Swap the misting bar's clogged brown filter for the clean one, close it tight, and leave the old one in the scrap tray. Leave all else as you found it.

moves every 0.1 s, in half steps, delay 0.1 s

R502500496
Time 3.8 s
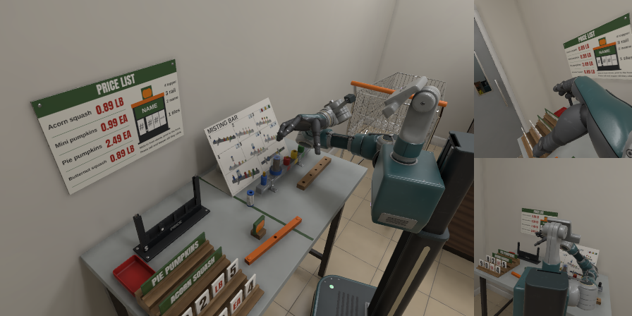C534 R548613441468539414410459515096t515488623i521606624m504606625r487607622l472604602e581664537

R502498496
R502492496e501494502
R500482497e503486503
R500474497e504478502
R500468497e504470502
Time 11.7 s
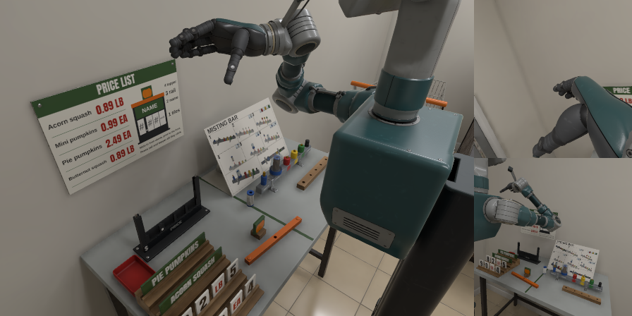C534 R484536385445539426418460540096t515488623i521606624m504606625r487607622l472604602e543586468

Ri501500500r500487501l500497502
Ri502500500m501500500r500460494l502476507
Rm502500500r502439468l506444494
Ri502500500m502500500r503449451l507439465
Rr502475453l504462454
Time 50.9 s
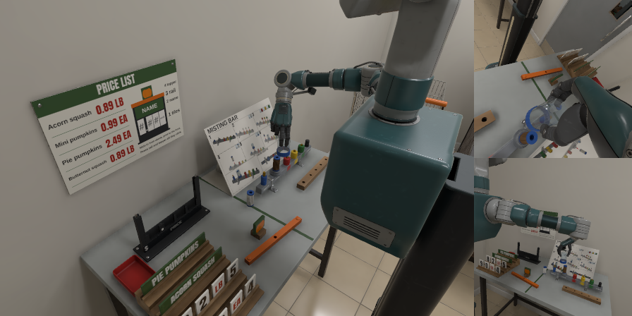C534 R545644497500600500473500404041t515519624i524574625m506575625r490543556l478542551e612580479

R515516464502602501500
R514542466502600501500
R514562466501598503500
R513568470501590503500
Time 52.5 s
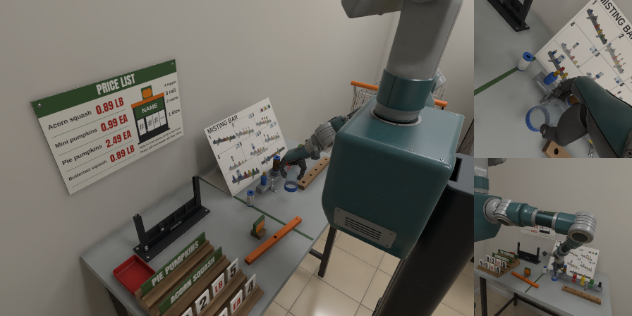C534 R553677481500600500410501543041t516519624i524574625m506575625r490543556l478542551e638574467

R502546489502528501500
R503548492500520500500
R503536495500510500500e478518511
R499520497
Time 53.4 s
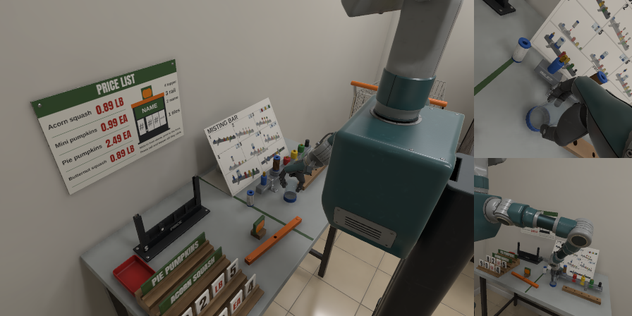C534 R553688480500600500419500559041t516519624i524574625m506575625r490543556l478542551e631581471

Rt500499500i500501500m500501500
Rt500499500i500502500m500502500
Rt500499500i500502500m500502500
Rt500498500i500503500m500503500
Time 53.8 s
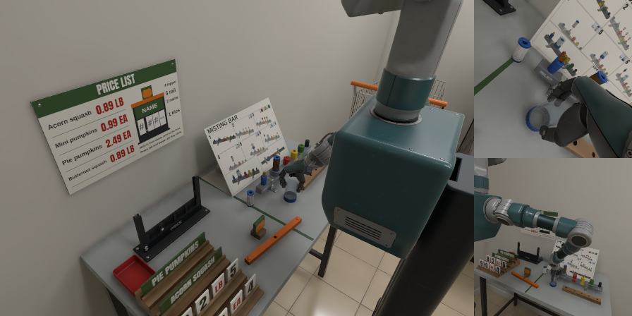C534 R553688480500600500419500559045t516517624i524576625m506577625r490543556l478542551e631581471

R499486497t500494500i500506500m500506500r500499502l500499502
R499468497m500504500r500499504l500499503
R500444500501504503500t499497500l501497504
R499430502499510504500i499501500r500498506l501499505
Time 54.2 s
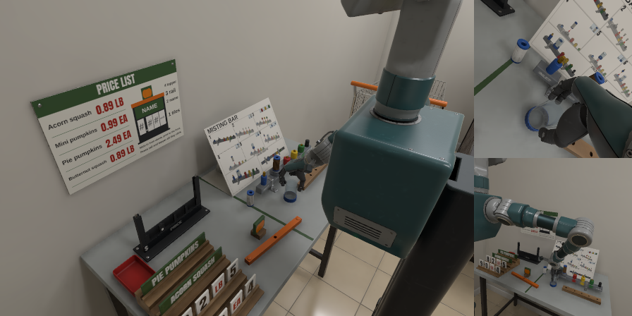C534 R554685480500600500419500559055t516512624i524582625m506582625r490542558l478541553e633579470

R499432509496522509500
R496440519494534515500r499500503l500500503
R498452528494546520500r500500502
R497460532494554523500r500500502l500500502
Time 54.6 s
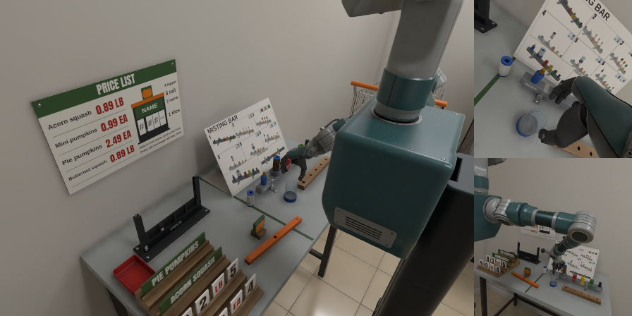C534 R553672482493600498429496570056t515511624i523583625m506582625r490540564l479539558e639573467

R497466532493558524500
R497468532493558524500
R497478532493556524500
R497490532496556524500
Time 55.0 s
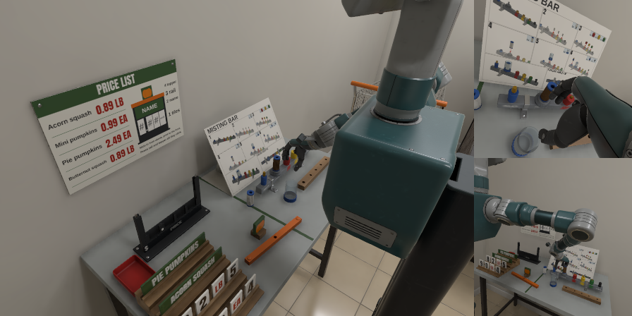C534 R552664490475597499463492593056t515511624i523583625m506582625r490540566l478539560e641571465

R496502531496556524500
R497508529493556524500
R495510528493556524500
R496508527494552523500
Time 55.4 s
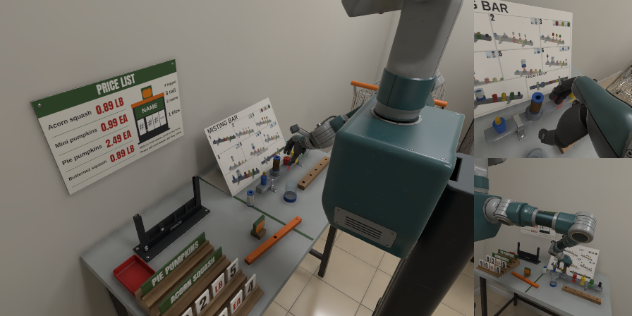C534 R551664497460591508504494600056t515511624i523583625m506582625r490540566l478539560e637574468

R498506518496538517500
R499504512498526511500
R499502504499514504500
hold
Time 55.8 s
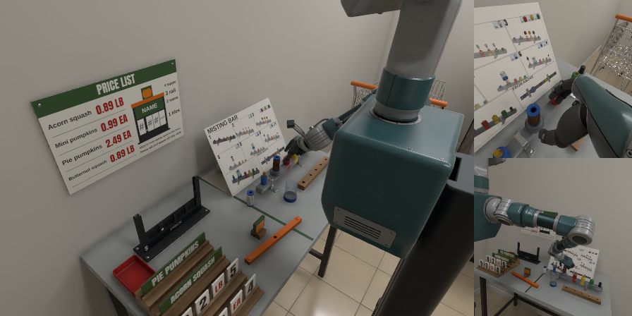C534 R550665502452586517533500594056t515511624i523583625m506582625r490540566l478539560e632578471

R501498496500500500500
R501498496
R499500497t500503500i500497500m500497500
R496504499i500499500m500499500
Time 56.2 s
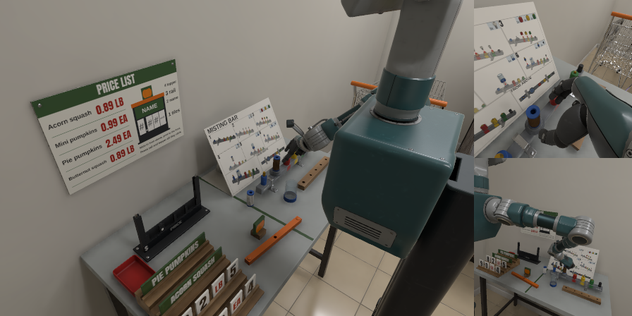C534 R550665502452586518535500593056t515511624i523583625m506582625r490540566l478539560e632578471

R487508501t501510499i500495500m500495499r500500499l501500498
R479518502t500503500m500497500r500500501l501500500
R474528506t500507500i500495500m500495500r500500499l500500499e467516516
R473534508t500498500i500499500m500500501r500500501l500500501
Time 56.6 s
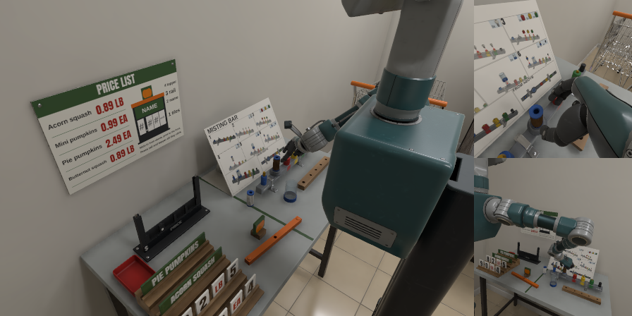C534 R547668503452586518535500594045t515518624i523578625m506578625r490540566l479539559e627581473

R473530508t500498500
R482526502m500501500
R487516501
hold
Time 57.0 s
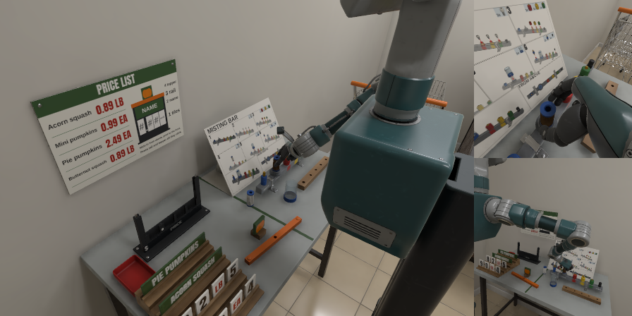C534 R542674505452586518535500594046t515517624i523577625m506578626r490540566l479539560e622584475

hold
hold
Rt500505500i500495500m500495500
R499500497
Rt500505500i500495500m500495500
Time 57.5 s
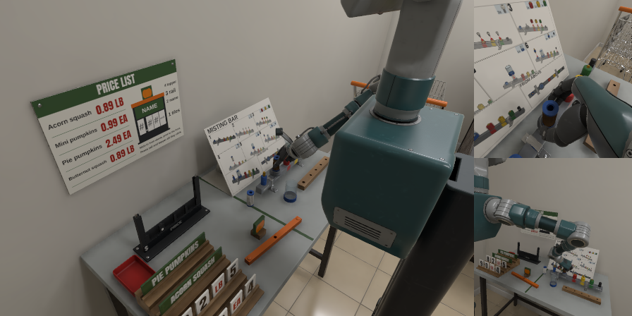C534 R542675505452586518535500594044t515517624i523576625m506576625r490540566l479539560e621585475

Rt500504500i500495500m500495500
Rt500503500i500495500m500495500
Rt500503500i500495500m500495500
Rt500504500i500495500m500495500
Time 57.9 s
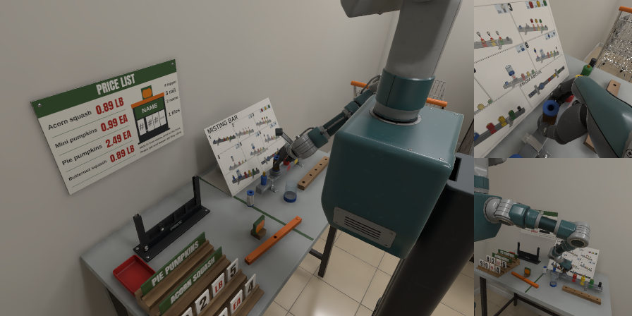C534 R541675505452586518535500594032t515523624i523569625m506569625r490540566l479539560e621585475

Ri500495500m500495500
Rt500504500i500497500m501500500
Rt500504500i500501500
Rt500503499i500498499m500497498
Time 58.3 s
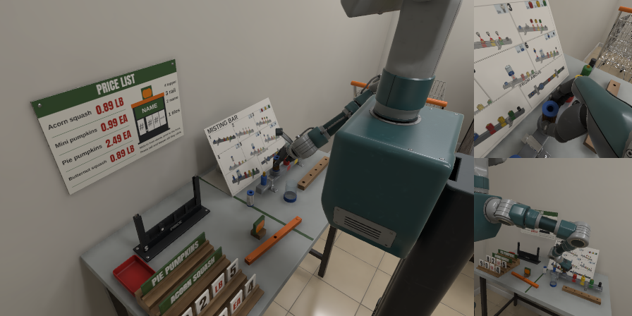C534 R542675506452586518536500593025t515526624i524565626m506566626r490540566l479539560e621585475

Rt500507498i499494498m499493497r500500498l500500498
Rt501512497i499490498m499490497r500500497
Rt501513497i499492498l501500497
R501492496m500493498r500500497
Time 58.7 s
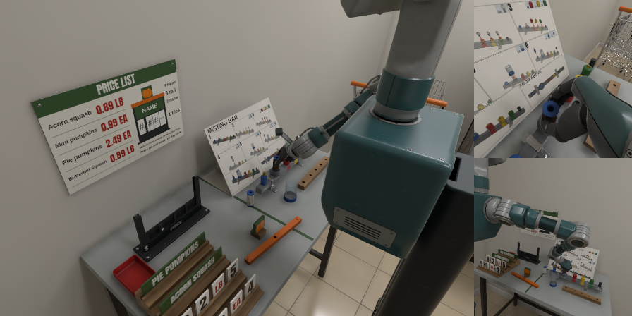C534 R542675506452586518535500593023t515527624i524564625m506565625r490540564l479539558e621585475

R501482496r500500497l501501497
R499466497
R499452497r500500497l500500498
R495444489500498500500l500500498
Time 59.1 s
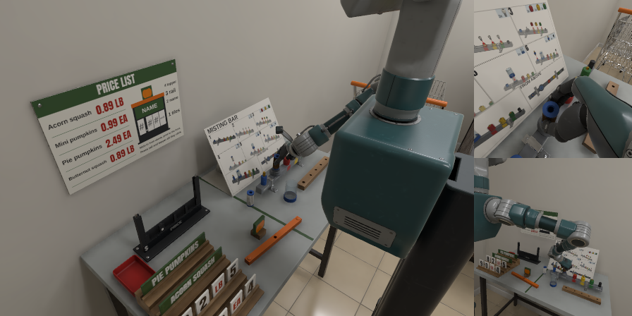C534 R542672505452586518535500594022t515527624i524564625m506565625r490540561l479540555e623584475

R491446474500496500500r500501497l500500498
R478450451500492500500
R467456421500486500500r499501498l500501498
R451464401500482500500
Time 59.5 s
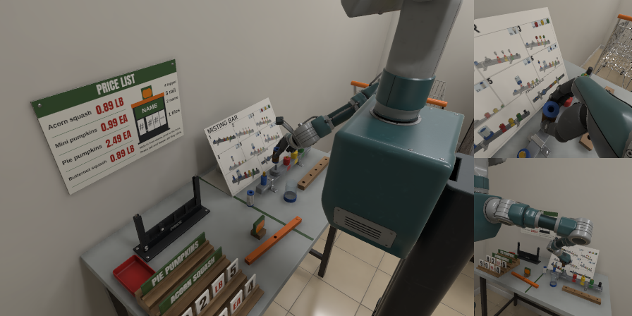C534 R539661500451586517533500595022t515527624i524564625m506564625r491541558l479540553e626580474

R442470394500480500500e458514515
R432480395500480500500t502513496r500501499l500501499
R421486402500478500500
R415494405500478500500
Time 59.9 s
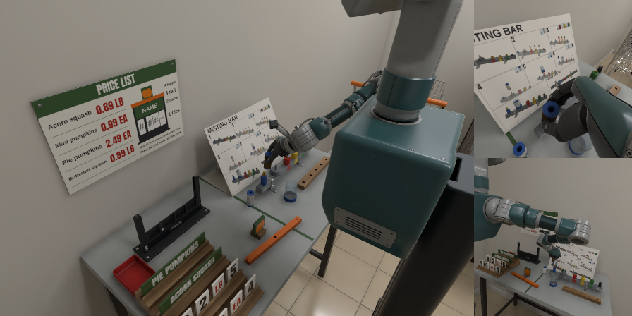C534 R528655480450586510520500598022t515527624i524564625m506564625r490541557l478541551e618584477

R411498407500478500500e402538515
R406500407500478500500e389536509
R405498408500478500500e391536500
R407498409499476502500e393532490
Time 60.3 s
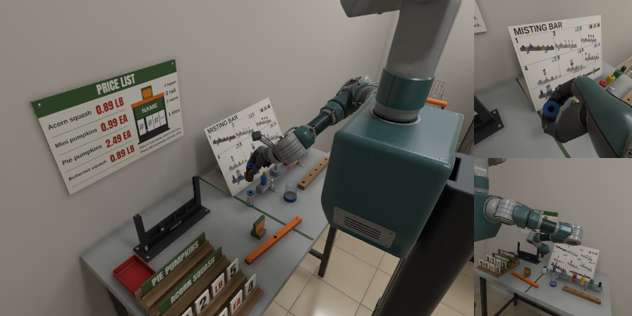C534 R509654460449586502504500600022t515527624i524564625m506564625r490542556l478542551e597592480

R410500409499476502500e395526484
R410500409502478501500e394524478
R408498408500478500500e395524469
R405498408500478500500e398518464
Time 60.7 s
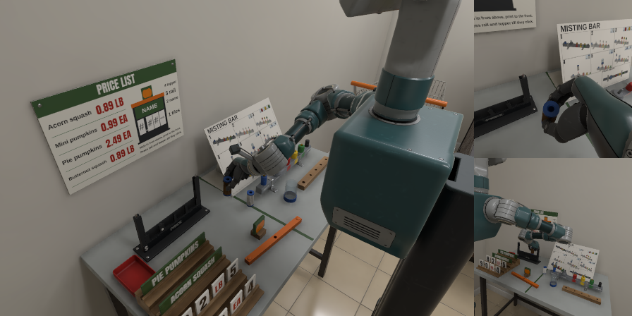C534 R487654439449586493485500599022t515527624i524564625m506564625r490542556l478542551e568600475

R407498409500478500500e403514460
R407498409499478502500e408510454
R408498408499476502500e413508450
R410500409502476501500e416504445
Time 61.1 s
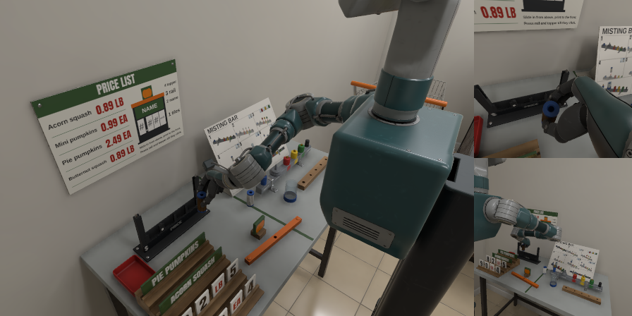C534 R470654422451586485472501596022t515527624i524564625m506564625r490542556l478542551e552602468

R409502411502478501500e420504440
R408512418500480500500e429506437
R411532429500480500500e439510436
R413554443499482502500e450520434
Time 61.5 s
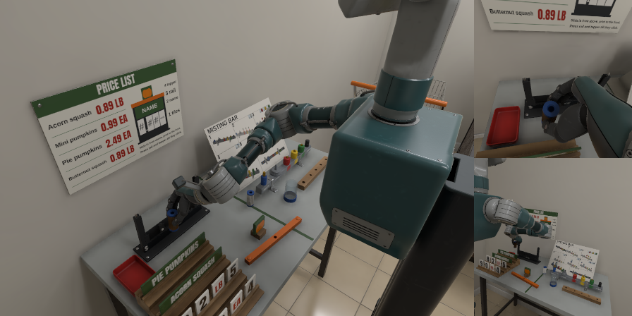C534 R451655404454586478457500590022t515527624i524564625m506564625r490542556l478542551e535603455

R417574455499484502500e458530430
R420586464499486502500
R422586468501486503500e479554418
R436574473502488501500e491560418
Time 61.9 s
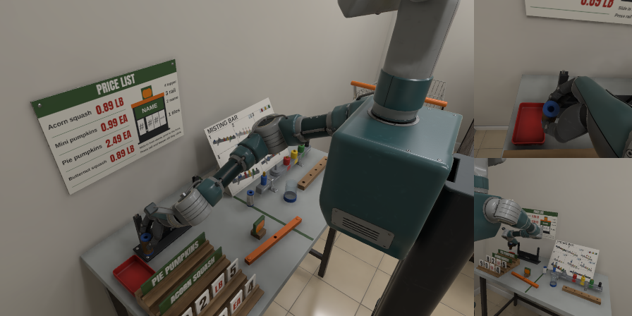C534 R432669393457586472446501584022t515527624i524564625m506564625r490542556l478542551e526608441

R456554479502492501500e498550433
R475532490e503532456
R491514499499498502500
hold
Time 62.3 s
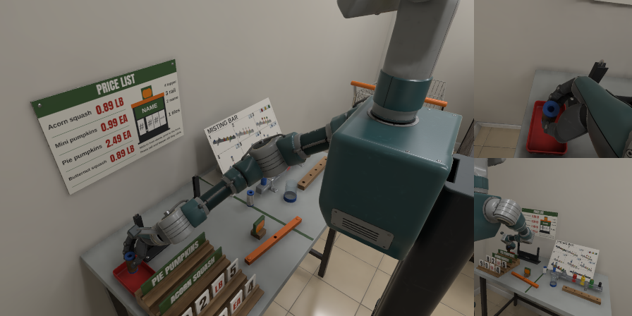C534 R422681388459586470441500581022t515527624i524564625m506564625r490542556l478542551e524618427

hold
hold
hold
R504500498
R504502501
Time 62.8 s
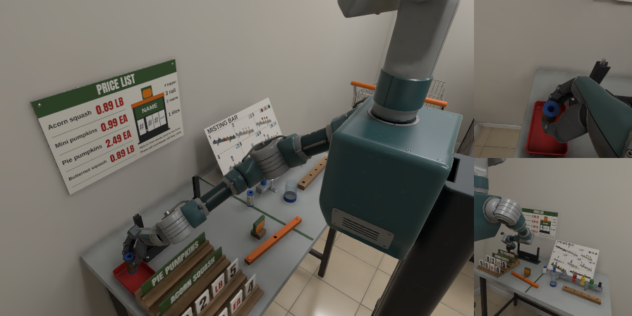C534 R421682389459585469441500580022t515527624i524564625m506564625r490542556l478542551e525619427

hold
hold
hold
R499506497501500498500
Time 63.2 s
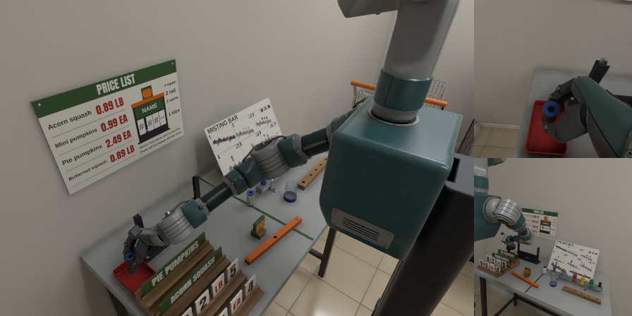C534 R422682389458585469441500580022t515527624i524564625m506564625r490542556l478542551e525619427

R497516498
R495528497504500498500
R492536497504500498500
R493536495502500497500
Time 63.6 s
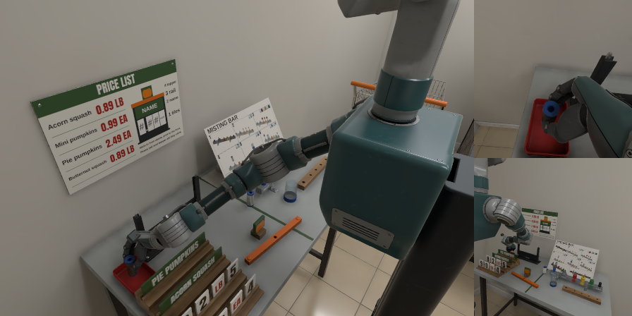C534 R421686389460587470441500580022t515527624i524564625m506564625r490542556l478542551e524620424

R495530497
R499520497e500512476
R502512501e504514483
R503504499
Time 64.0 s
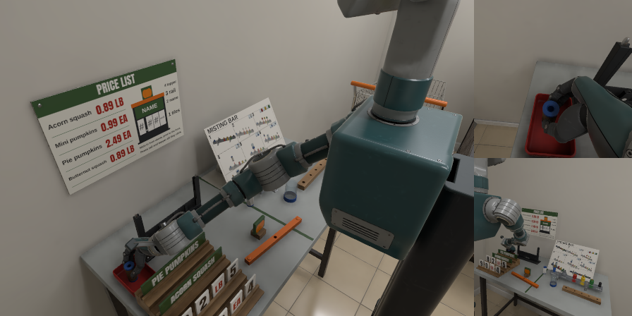C534 R419692389461587471441500580022t516527624i524564625m506564625r490542556l478542551e524622418

hold
hold
R503504499501502498500t501510498i499495499m500496499r500501500
Rt500503500i500498500m500499500
Rt500499500i500501500m500501500r500499500
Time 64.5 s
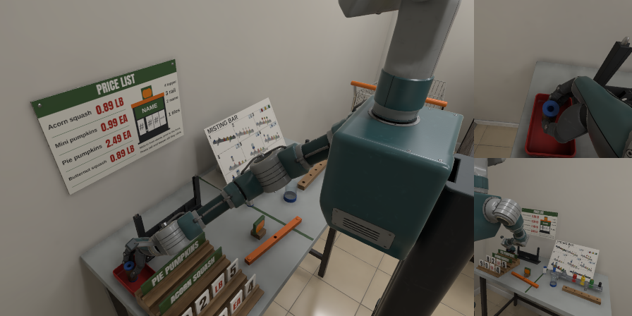C534 R420692389461587471441500581022t516527624i524564625m506564625r490542556l478542551e524623417

Rt500499500i500501500m500501500r500499500
Rt500498500i500502500m500502500
R501498498t500498500i500503500m500503500
R501484498t500494500i500507500m500507500r500500501l500499501
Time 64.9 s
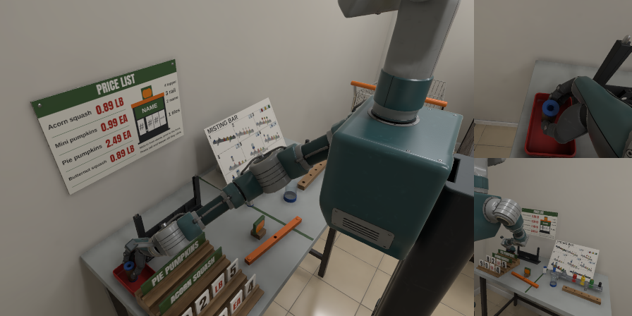C534 R420693389461588471441501581026t516525624i524566626m506566625r490542556l478542551e524623416

R503470499t499489500i500512500m500512500r500498503
R509450501500498500500t499487500i500514500m500514500r500499506l501498505
R519432504500496500500t499492500r500499504l500499503
R541424511503494499500t500496500r500500503l501498504e518482576
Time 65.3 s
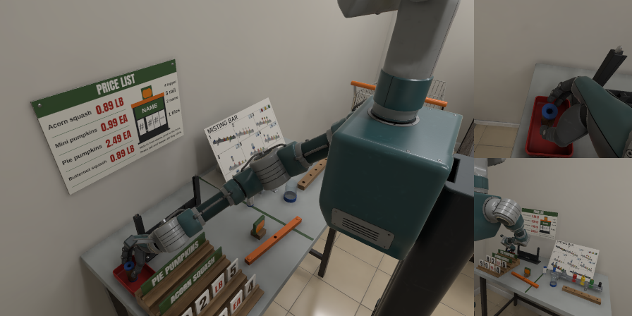C534 R420687389461588471441500581047t515515624i524577626m506578625r490540559l478541553e524622420

R564430520504490498500r500500502l500499504e531482589
R584438529505486496500e546482599
R596448537505482496500r500500502e558482603
R600464549506480495500r500500502l501500502e568478602
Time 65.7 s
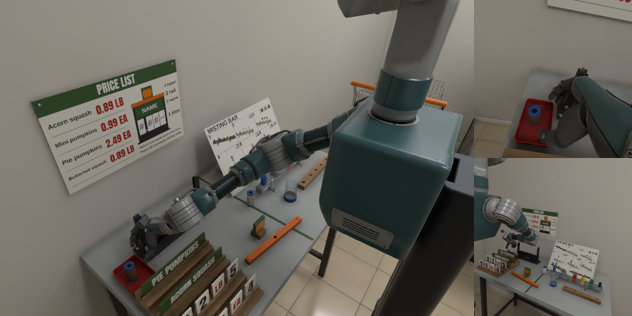C534 R432673393464589471436499577056t515511624i524582625m506583625r490540563l478539558e531618438

R597478564506480495500r500500502e577474596
R594490575506478495500r500500502e585468592
R593498581507478493500e592464585
R592500582507478493500e595460577
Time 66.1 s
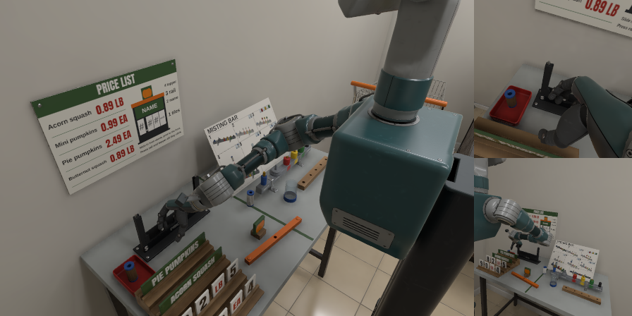C534 R452667406470591471425497567056t515511624i524582625m506583625r490540565l479539560e547613458

R590500581506478495500e599454571
R590500581506478495500e601450562
R589498583508478496500e603446551
R590498581508478496500e603442541
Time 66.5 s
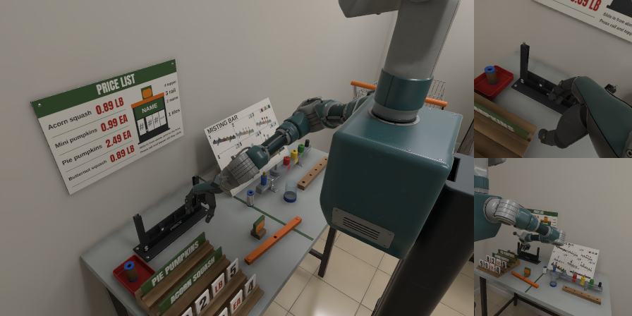C534 R471667423478593472416497554056t515511624i524582625m506583625r490540566l479539560e567604473

R590498581507478493500
R590500581507478493500
R588500580506478495500
R585504581506478495500
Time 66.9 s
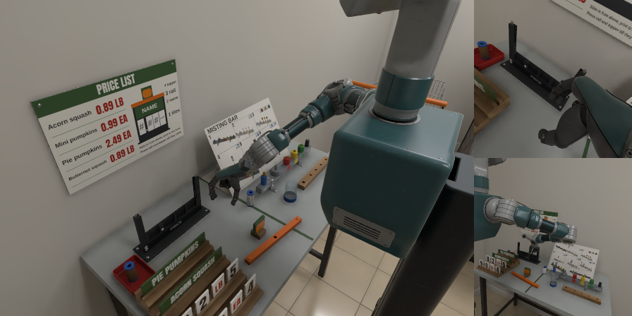C534 R490667441486596475408497540056t515511624i524582625m506583625r490540566l479539560e588592480

R582510583508478496500e570438504
R569526584506480495500
R554540583505482496500
R536542568505486496500
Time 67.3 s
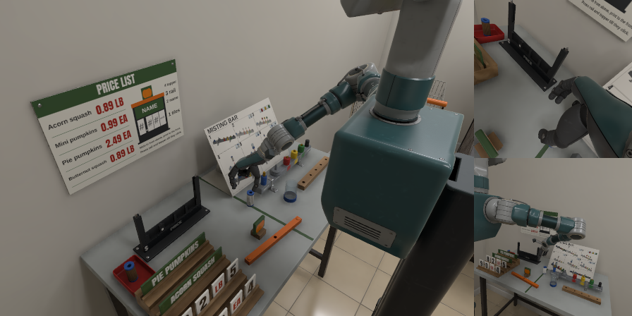C534 R507670459493597478403498525056t515511624i524582625m506583625r490540566l479539560e603581481

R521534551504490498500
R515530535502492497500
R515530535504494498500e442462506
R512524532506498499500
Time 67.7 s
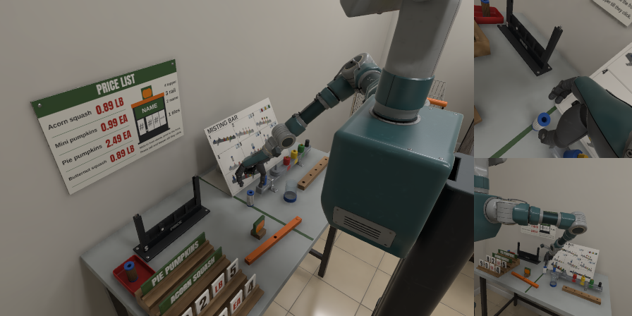C534 R513678472496598479401500517056t515511624i524582625m506583625r490540566l479539560e597574483

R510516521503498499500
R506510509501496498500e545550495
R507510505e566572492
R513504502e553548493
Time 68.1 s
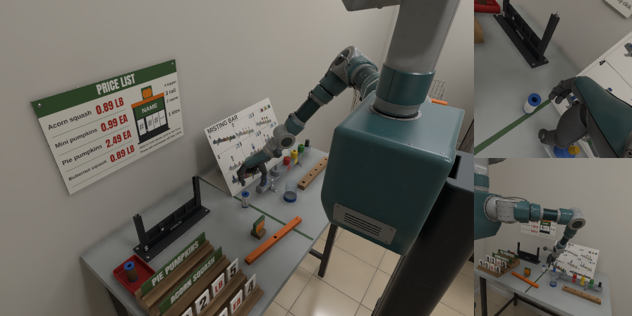C534 R513682478496598483401499516056t515511624i524582625m506583625r490540566l479539560e593573483

R503490499499496502500e519514496
hold
hold
R485494490t500503500i500497500m500497500
